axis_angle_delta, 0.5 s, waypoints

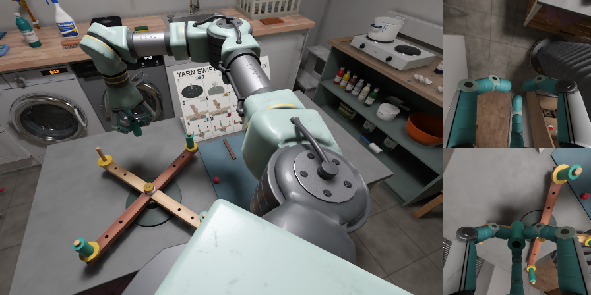R 532 -366 202, 0 0 -100, -90 43 0, 21, tips 0 -20 132, 16 8 132, -16 8 131. L 382 318 295, 0 0 -100, 3 -100 0, 22, tips 0 19 133, 17 -10 133, -16 -9 133. Base. Head -61 47. Camera 65 -70 635, 33 -59 -73, -87 -49 0

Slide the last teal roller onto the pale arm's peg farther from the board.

right position: 10.4 8.8 0.6; rotation: 0.14 -0.99 0.08 0.3; gripper: 0.6; thumb: 0.0 0.3 -0.2; index: -0.5 -0.3 -0.3; middle: 0.6 -0.3 -0.4
left position: 0.0 0.1 0.0; rotation: -0.16 -0.98 0.08 0.1; gripper: 2.2; thumb: 0.0 0.1 0.0; index: 0.0 0.0 0.0; middle: 0.0 -0.1 0.0
base: 0.0 0.0 0.0
